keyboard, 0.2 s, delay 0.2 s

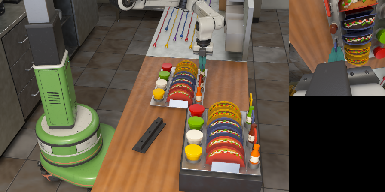R 254 971 1654, 1 100 1, -98 0 21, 4. Base. Camera 1917, -2 57 82, 100 4 0

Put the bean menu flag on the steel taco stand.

> f5 x4
